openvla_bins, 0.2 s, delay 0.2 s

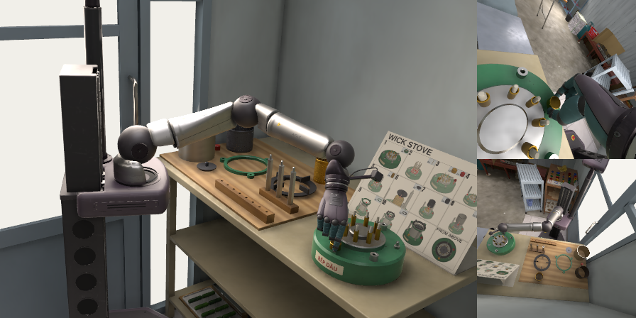R 255 221 1354, -6 93 36, -18 35 -92, 13, tips 17 28 124, 15 67 125, 7 45 62, -10 43 56, -22 42 51. Base. Camera 776, 6 -93 -37

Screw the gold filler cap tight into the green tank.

129 126 126 133 58 100 55 128 127 128 128 129 128 128 128 128 128 128 128 128 128 128 128 128 128
